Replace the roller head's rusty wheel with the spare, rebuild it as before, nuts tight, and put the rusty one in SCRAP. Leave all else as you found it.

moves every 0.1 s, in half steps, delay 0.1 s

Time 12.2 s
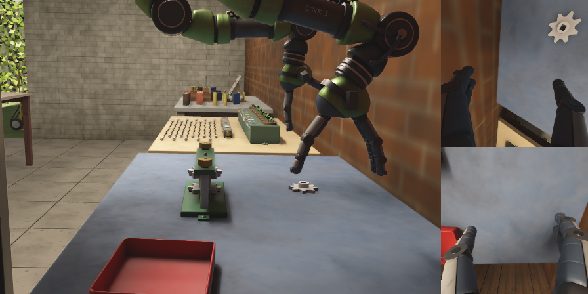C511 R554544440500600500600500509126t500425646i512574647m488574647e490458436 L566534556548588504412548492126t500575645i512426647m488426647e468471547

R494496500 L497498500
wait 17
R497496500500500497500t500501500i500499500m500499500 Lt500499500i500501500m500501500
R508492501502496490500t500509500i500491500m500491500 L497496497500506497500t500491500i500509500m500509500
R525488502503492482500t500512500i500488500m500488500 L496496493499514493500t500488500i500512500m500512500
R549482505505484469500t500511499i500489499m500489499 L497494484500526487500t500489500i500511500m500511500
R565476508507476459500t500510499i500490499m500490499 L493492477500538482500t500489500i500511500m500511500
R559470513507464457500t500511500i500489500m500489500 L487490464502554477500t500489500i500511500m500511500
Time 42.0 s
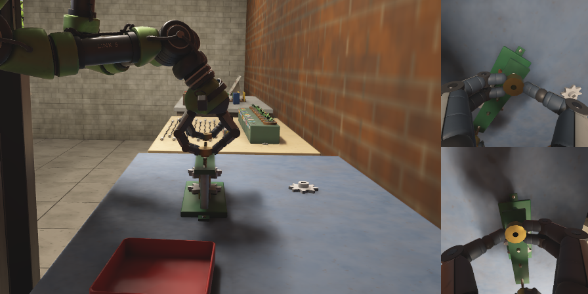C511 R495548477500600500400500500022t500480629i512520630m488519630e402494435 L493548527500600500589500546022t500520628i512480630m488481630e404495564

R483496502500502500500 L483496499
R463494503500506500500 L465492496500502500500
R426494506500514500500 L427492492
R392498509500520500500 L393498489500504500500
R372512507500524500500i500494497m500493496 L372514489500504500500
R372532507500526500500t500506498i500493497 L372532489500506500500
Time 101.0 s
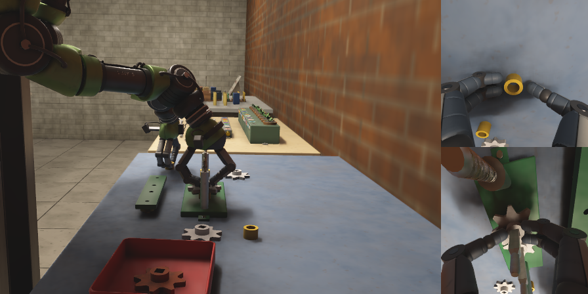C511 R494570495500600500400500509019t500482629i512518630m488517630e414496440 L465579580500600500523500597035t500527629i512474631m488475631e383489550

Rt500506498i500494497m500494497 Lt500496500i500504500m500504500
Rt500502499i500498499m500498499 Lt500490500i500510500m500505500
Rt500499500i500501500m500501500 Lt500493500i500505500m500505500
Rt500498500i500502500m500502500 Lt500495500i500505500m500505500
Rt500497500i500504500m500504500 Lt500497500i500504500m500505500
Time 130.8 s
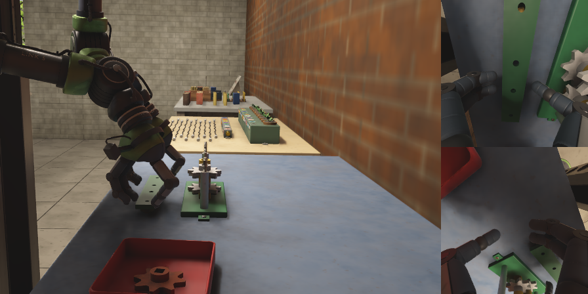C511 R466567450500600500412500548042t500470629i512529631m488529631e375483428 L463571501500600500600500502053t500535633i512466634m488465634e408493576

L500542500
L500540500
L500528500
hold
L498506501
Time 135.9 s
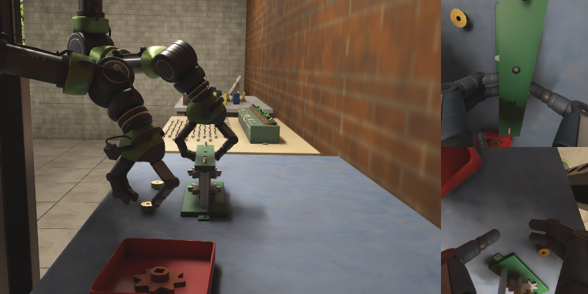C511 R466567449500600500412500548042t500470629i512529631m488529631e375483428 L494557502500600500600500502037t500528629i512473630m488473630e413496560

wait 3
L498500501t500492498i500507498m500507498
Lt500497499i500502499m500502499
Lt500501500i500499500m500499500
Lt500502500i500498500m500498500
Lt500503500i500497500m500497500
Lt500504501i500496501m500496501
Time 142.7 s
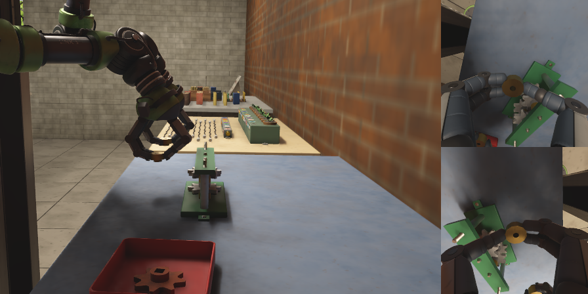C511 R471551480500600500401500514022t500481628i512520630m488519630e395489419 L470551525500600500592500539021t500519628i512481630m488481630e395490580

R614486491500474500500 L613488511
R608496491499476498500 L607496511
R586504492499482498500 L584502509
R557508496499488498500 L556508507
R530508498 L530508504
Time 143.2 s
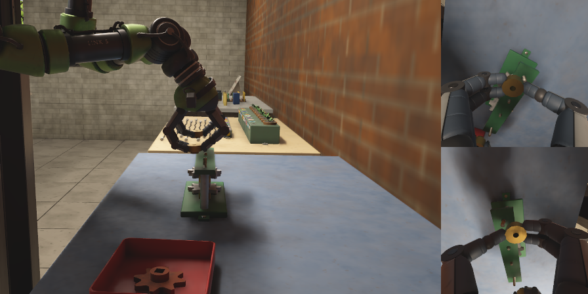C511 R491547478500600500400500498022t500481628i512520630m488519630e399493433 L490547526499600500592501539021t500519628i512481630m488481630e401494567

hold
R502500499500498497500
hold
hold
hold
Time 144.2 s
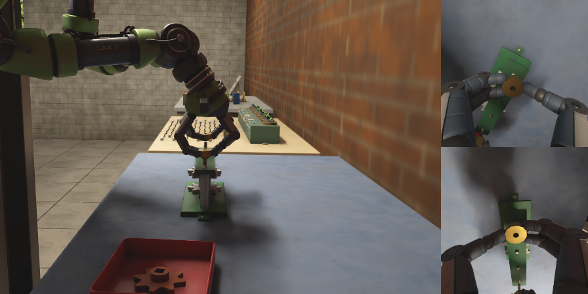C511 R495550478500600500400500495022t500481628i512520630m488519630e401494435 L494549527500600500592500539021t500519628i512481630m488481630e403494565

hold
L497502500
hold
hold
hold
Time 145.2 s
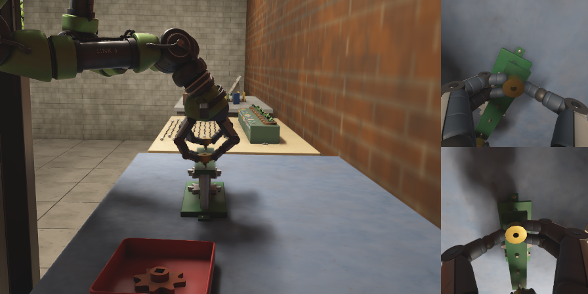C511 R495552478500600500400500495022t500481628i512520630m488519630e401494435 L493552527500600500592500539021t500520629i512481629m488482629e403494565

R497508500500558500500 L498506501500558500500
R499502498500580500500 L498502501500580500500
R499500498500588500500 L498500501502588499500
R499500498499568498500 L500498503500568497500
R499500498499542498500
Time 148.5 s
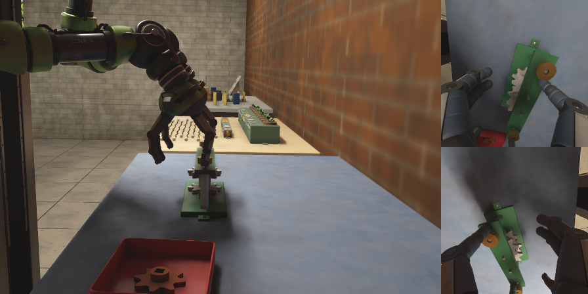C511 R480549475500600500401500516077t500451645i512544647m488544647e394490426 L481549519500600500598500519076t500549645i512455646m488455646e399492573

R518498567t500504500 L493500569500500500500
R545498556 L523502570
R562500526t500498500 L549502545
R564502492t500495500 L564502513t500504500
R547502460t500492500 L559500476t500506500
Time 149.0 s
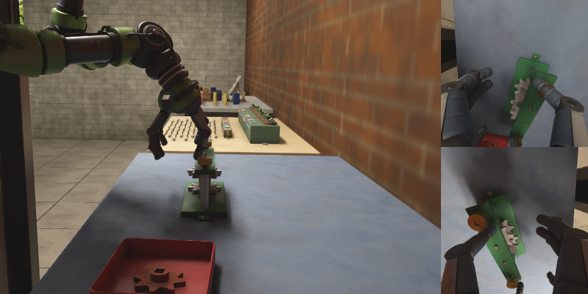C511 R481549484500600500401500516066t500461645i512544647m488544647e401492428 L479549529500600500598500519067t500540646i512455646m488455646e391490574

R522502436t500490500 L541500446t500508500
R484502429t500490500 L510498428t500507499
R453502440 L476498429t500502499
R435500471t500501500 L447498453
R433500502t500504500 L434498485t500497500
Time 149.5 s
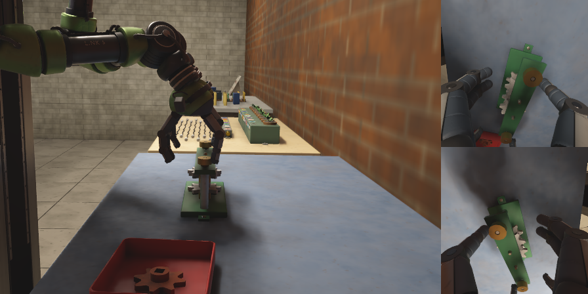C511 R486549476500600501401500515079t500448645i512544647m488544647e396492430 L486549522500600500598500520078t500551645i512455646m488455646e399493570

R455498539t500506500 L446498526t500497500
R485498563t500506500 L468500554t500497500
R521500567t500504500 L501500568
R548500556 L528502566t500500501
R562500523 L551502541
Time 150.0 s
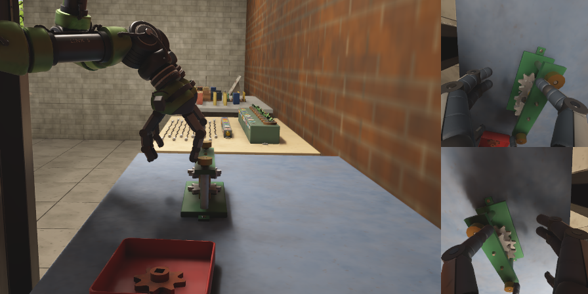C511 R478549481500600500401500516070t500457645i512544647m488544647e398491425 L476549524500600500598500519071t500544645i512455646m488455646e393490576

R565500489t500495501 L564502510t500505501
R546500458t500493501 L557500474
R520502438t500492501 L541498446t500507500
R482504431t500493500 L508498430t500506500
R455502441 L475498432
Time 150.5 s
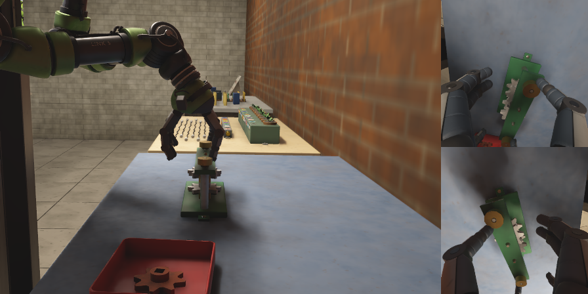C511 R487549482500600500401500515074t500453646i512544647m488544647e401493432 L485549528500600500598500520075t500548646i512455646m488455646e396492570

R435500471t500502500 L450498454t500498500
R433498502t500505500 L436498484t500496500
R453498538t500506500 L446500523t500495500
R484500561t500507500 L466500553t500496499
R519500565t500506500 L499500569t500496499
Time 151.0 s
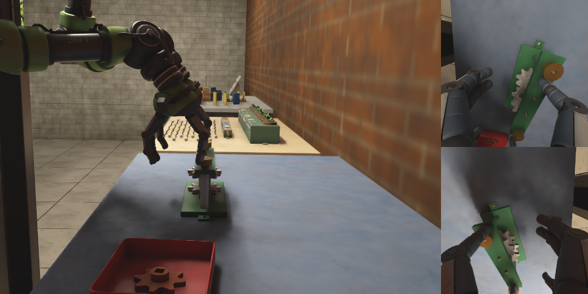C511 R478549476500600500401500516077t500450646i512544647m488544647e394490424 L478549519500600500598500519076t500548646i512455646m488455646e397492575

R548500556 L526500567t500499500
R563500525 L552502542
R563500491t500496500 L564502510t500504500
R543500458t500493500 L556500473t500506500
R516502436t500492500 L537498445t500508500
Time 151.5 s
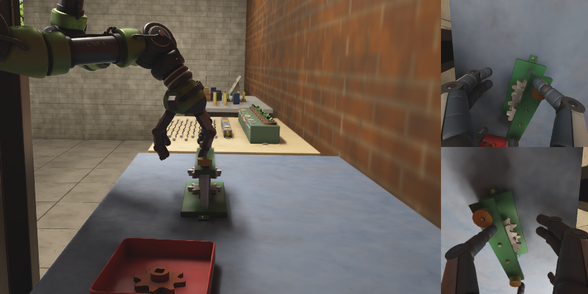C511 R484549485500600500401500515066t500461645i512544647m488544647e402493430 L481549530500600500598500519067t500540645i512455646m488455646e392491573

R483502428t500492500 L510498428
R456502437t500497499 L480498428
R438502461t500502500 L454498447t500498501
R434500491t500505500 L441498472t500496501
R450498519t500506500 L449498505t500496501
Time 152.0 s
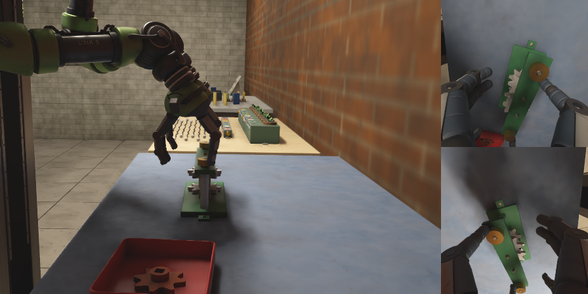C511 R485549475500600501401500515079t500448645i512544647m488544647e394491428 L485550521500600500598500520078t500551645i512455646m488455646e400493571

R476498539 L465500530t500497500
R499500551 L485500547
R516500552t500501501 L499502554
R534500545 L514500554
R547500536 L530500550t500503500
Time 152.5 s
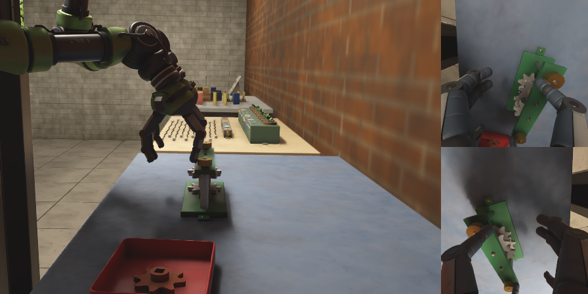C511 R477549480500600500401500516071t500456645i512544647m488544647e397491424 L477549524500600500598500519070t500543646i512455646m488455646e394491576

R558500521t500495500 L547500539t500505500
R562500505t500492500 L558500524t500507500
R550502481t500491500 L554500496t500507500
R529502460t500492500 L540500470t500506500
R504500449t500498500 L520500453t500501500
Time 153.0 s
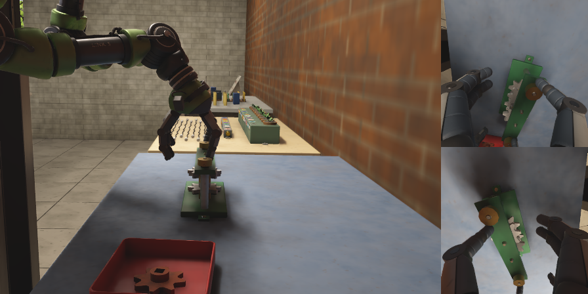C511 R487549485500600500401500515073t500454646i512544647m488544647e403493432 L484549531500600500598500519073t500546646i512455646m488455646e393491571

R483498446t500502500 L501500446t500498500
R465498453 L483498446
R452500462 L467500452
R441500480t500504500 L452500462t500496500
R438502495t500506500 L444500477t500495500
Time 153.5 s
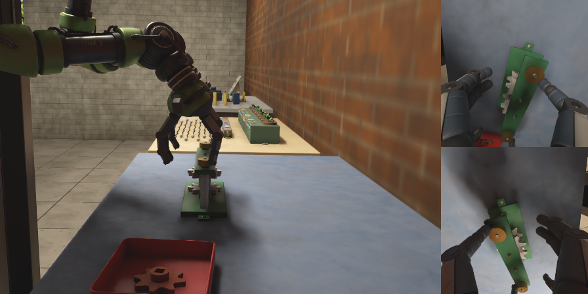C511 R485549475500600501401500515077t500450646i512544647m488544647e396491429 L485550521500600500598500519077t500549645i512455646m488455646e399493570

R452500521t500507500 L447498503t500494500
R472500538t500506500 L461498528t500496500
R495498549t500501500 L481500545t500499500
R513500552t500498500 L496500554t500501500
R532500546 L514502554t500502500
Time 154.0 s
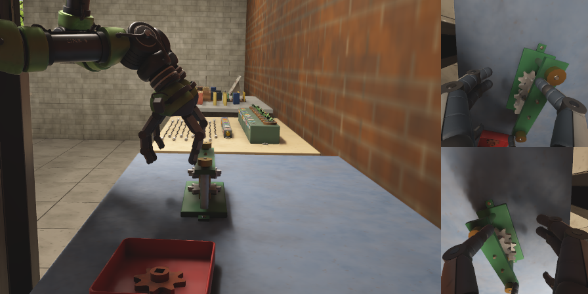C511 R477550478500600500401500516071t500456646i512544647m488544647e395490424 L477549522500600500598500519071t500544645i512455646m488455646e396491576

R547500539 L529502552
R559500523t500495500 L547500539t500505500
R562500505t500492500 L558500524t500508500
R550502481t500491500 L556500497t500507500
R531502460t500492500 L543500473t500507500
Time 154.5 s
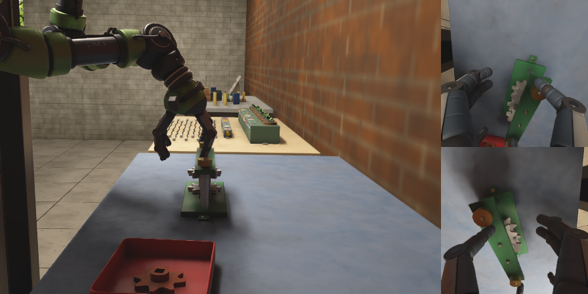C511 R484549485500600500401500515069t500459645i512544647m488544647e403493431 L481550531500600500598500519070t500543645i512455646m488455646e392491572

R522500458t500498500 L534500468t500501500
R520498465t500502500 L527498474t500498500
R516498478 L519498486
L512498495t500498500
hold
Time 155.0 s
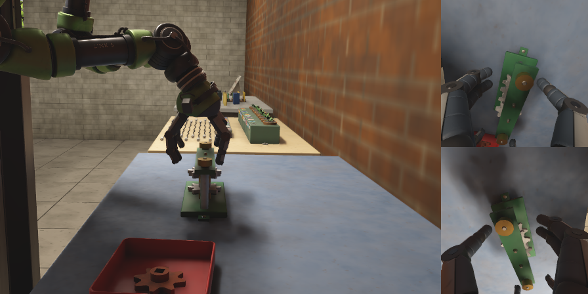C511 R490550479500600501401500516074t500453645i512544647m488544647e402493433 L489550526500600500598500519074t500547645i512455646m488455646e398493568

hold
L500500500
hold
R496498498 L496500495
R481498490 L484500485
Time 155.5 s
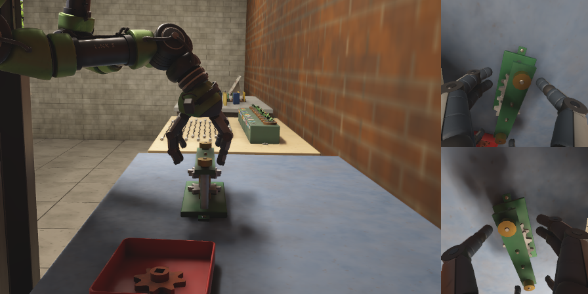C511 R491550478500600500401500516073t500454645i512544647m488544647e402493434 L490550526500600500598500519073t500546645i512455646m488455646e399493567

R463498482 L471500472
R448498476 L460500460
R440500473 L455498457
R437500483 L447498463
R435500495t500505500 L442500479t500497500
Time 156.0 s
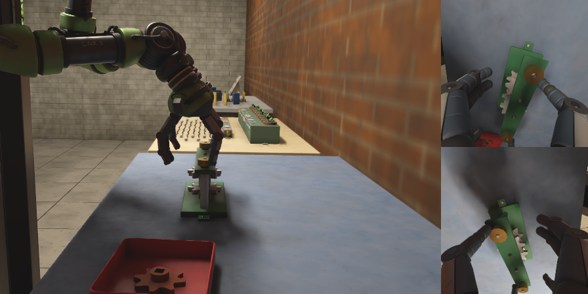C511 R485549475500600500401500515077t500450645i512544647m488544647e396491430 L486550521500600500598500519076t500549645i512455646m488455646e400493570

R450498519t500506500 L447500503t500496500
R472498538 L463500527
R498500549t500501500 L481500545t500499500
R516500552t500499500 L498498552
R532500546500500500500 L513500555t500501500
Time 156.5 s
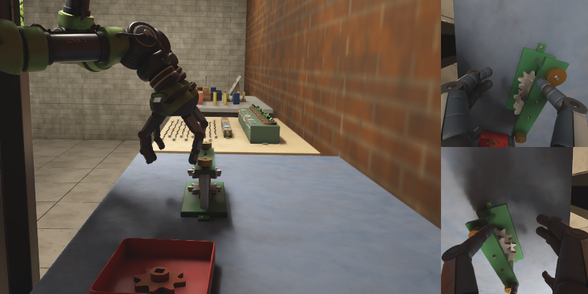C511 R477550478500600500401500515072t500456645i512544647m488544647e395490424 L477550521500600500598500519072t500544645i512455646m488455646e396491576

R547500539 L532500552t500504500
R561500524t500494500 L548502543t500507500
R565500508t500490501 L560502527t500509500
R552502481t500489501 L556502497t500509500
R534502460t500488500 L543500473t500508500
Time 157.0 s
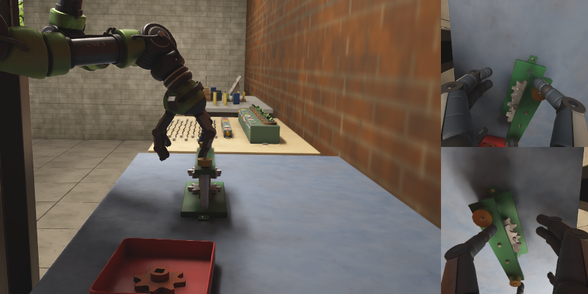C511 R484549485500600500401500515066t500461645i512544647m488544647e403493430 L481550531500600500598500519070t500543645i512455646m488455646e391491572

R523500456t500498500 L534498466t500501500
R518498463t500502500 L529496472t500497500
R514496477t500504500 L522498486
R509498489
hold
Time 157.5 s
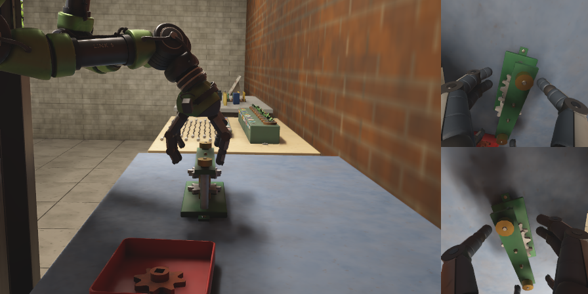C511 R491550478500600501401500516074t500453646i512544647m488544647e401493433 L490550526500600500598500519074t500547645i512455646m488455646e399493568

hold
hold
hold
R502500499500484500500t500503496i500496495m500496495 L502500499500484500500t500496496i500505494m500505494
R507502499499468498500t500505494i500495494m500495494 L504502502500470500500t500495494i500506493m500506493
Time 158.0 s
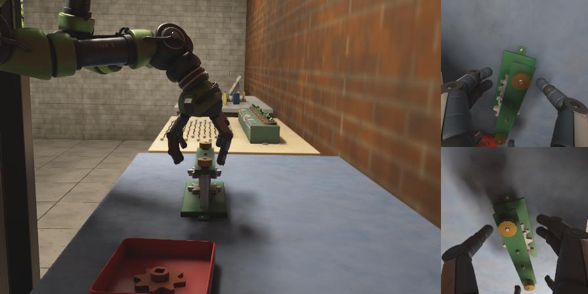C511 R491550478500600500401500515073t500454646i512544647m488544647e401493434 L490550526500600500598500519073t500546645i512455646m488455646e399493567

R510508499500456500500t500505493i500495493m500495493 L508508503500458500500t500495493i500505493m500505493
R511514498500450500500t500505493i500496493m500496493 L511512504500452500500t500495493i500504493m500505493
R511520498500448500500t500505493i500496493m500496493 L512516505500450500500t500495493i500504493m500505493
R511520498500450500500t500505493i500496493m500496493 L511518504500450500500t500495493i500505493m500505493
R509518498500464500500t500504493i500495494m500496494 L508516503502450499500t500495494i500505495m500504495
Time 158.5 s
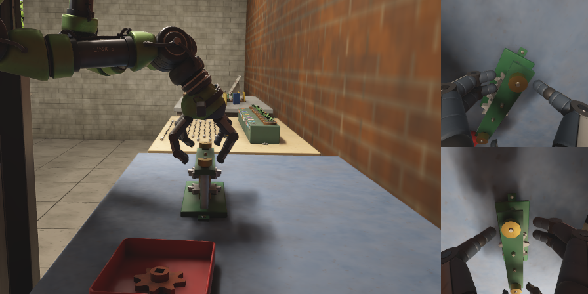C511 R493551478500600500401500489056t500463636i512536636m488536636e400493435 L492552527500600500590501543055t500537635i512465635m488465635e403494565

R504512499t500504496i500495497m500495497 L504512502502450499500t500495497i500505498m500504498
Rt500505498i500495498m500495498 L500508500502450499500t500495498i500504499m500504499
Rt500505499 L497504500500450500500t500496499i500505500m500505500
Rt500505500i500495500m500494500 L497500500500450500500t500494500i500505500m500505500
Rt500505500i500495500m500495500 L498498501500448500500t500495500i500505500m500505500
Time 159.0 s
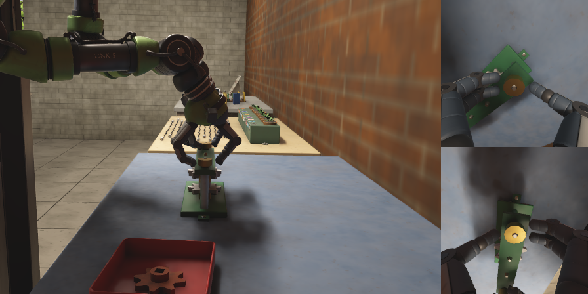C511 R494554478500600500403500474042t500470629i512529630m488529631e400493436 L493554527500600500571500570041t500530630i512472631m488472630e409495562

Rt500505500i500495500m500495500 L498498501500448500500t500495500i500505500m500505500
Rt500505500i500495500m500495500 L500500500500450500500t500495500i500505500m500505500
Rt500505500i500495500m500495500 L498500501500450500500t500495500i500505500m500505500
Rt500505500i500495500m500495500 L500498500500452500500t500495500i500505500m500505500
Rt500500501i500495500m500495500 L497498500501464502500t500500499i500505500m500505500
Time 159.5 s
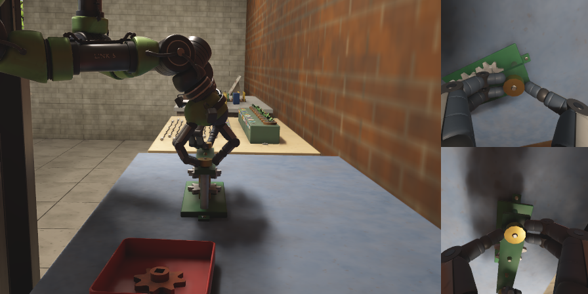C511 R494554478500600500403500474027t500477629i512522630m488521631e400493436 L493554527501600500544500590026t500523630i512479631m488479630e413496559

R498500501499504498500t500499500i500495500m500499500 L497498500501484502500t500496498i500502499m500502499
R498500501499528498500t500508496i500496498m500495498 L497500500500520500500t500489494i500507496m500507496
R498500501500556500500t500516491i500492495m500490495 L498500501500554500500t500482489i500511493m500512493
R498500501500578500500t500518489i500490494m500488494 L498498501500578500500t500481488i500513493m500514493
R498498501502590499500t500518488i500487493m500487493 L499496498500590500500
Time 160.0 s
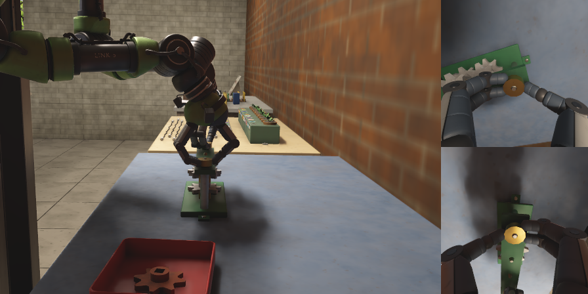C511 R494554478500600499401500484022t500479629i512519630m488519631e401493436 L493554527500600500539500592021t500520629i512482630m488481630e414496558

R498498501500594497500 L499496498500594497500t500483490
R498498501500596497500i500486493 L497496500500596497500
R500496503500598497500 L497496500500596497500
R500496503500594497500 L499496498500592497500
R498496501499570498500 L499496498500568497500
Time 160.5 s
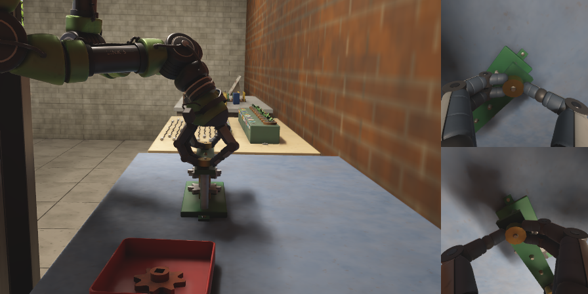C511 R494555477499600500409499542021t500480628i512518630m488518630e407495437 L493555527500600500584500554020t500519628i512482630m488481630e406495564

R500496503500544497500 L496496498500542497500
R501496504499520498500t500516491i500490494m500485492
hold
Li500515493
hold
